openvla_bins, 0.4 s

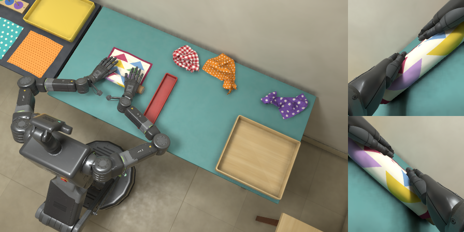R -256 -196 1754, 9 -16 98, 21 -96 -18, 29, tips 55 104 74, 27 143 97, 4 154 102, -17 145 98, -40 123 85. L -404 -264 1773, 25 -8 96, -54 81 21, 29, tips 56 -104 75, 27 -143 97, 4 -153 102, -17 -145 97, -39 -123 85. Base. Camera 1626, 1 -28 -96

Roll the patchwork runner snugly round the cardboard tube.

132 119 131 128 128 128 79 128 128 129 128 128 128 128 128 128 128 128 128 128 128 128 132 120 131 128 128 128 78 127 128 128 128 128 128 128 128 128 128 128 128 128 128 128 128 128 128
